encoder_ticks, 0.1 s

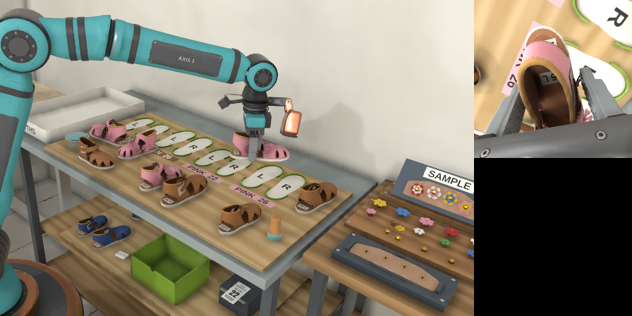R joints 30 13 89 0 77 11, 692 -366 122, 0 0 -100, 66 75 0, 59. Base. Camera -169 -1122 675, 65 61 -45, 71 -71 7
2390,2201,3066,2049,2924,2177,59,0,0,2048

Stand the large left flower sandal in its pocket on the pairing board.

2376,2225,3046,2049,2921,1907,55,0,0,2048
